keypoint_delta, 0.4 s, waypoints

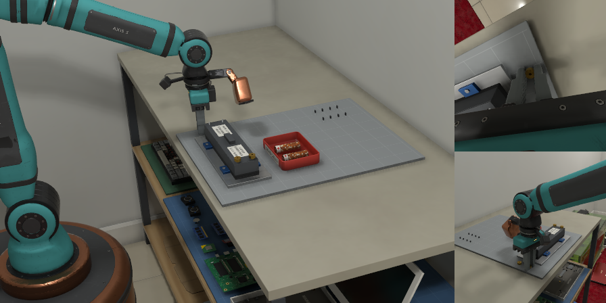R -130 876 1830, 0 100 0, -13 0 99, 14. Camera 898, -3 46 89, 100 7 0

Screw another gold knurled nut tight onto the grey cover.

R501482498511499520490499480
